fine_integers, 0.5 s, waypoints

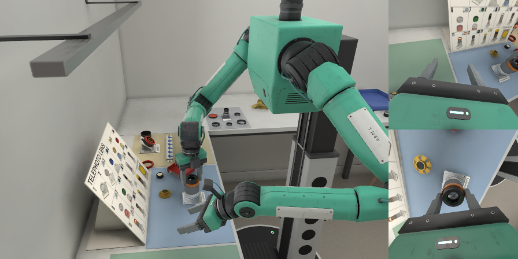R 408 102 93, -1 0 -100, -93 -38 1, 57. L 444 376 148, 74 -35 -57, -42 -91 0, 75. Base. Camera 482 1045 776, -8 -89 -44, -100 10 -1
40758,10245,9252,26045,-17546,-114,5655,44436,37621,14840,25585,-5658,13278,7464,0,0,0

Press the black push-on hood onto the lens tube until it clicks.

40791,10255,9266,25708,-17979,15,7355,44445,37628,14841,25593,-5666,13281,7464,15,-12,-2
